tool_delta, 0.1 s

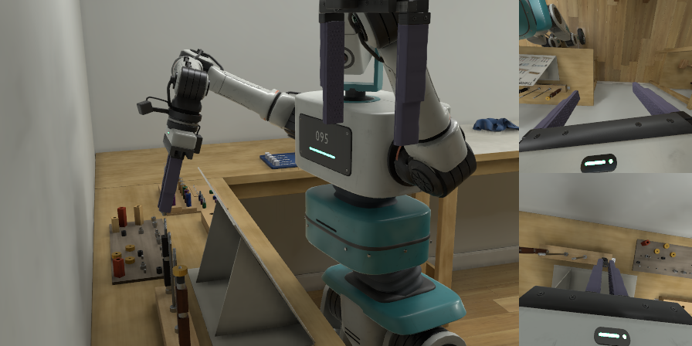R -207 396 1203, -26 96 -6, -25 0 97, 14. L 116 127 660, 0 100 0, 42 0 -91, 128. Base. Camera 635, -1 27 96, 100 2 0

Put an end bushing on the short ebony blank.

R497500509500500500486 L500500500 B500500500
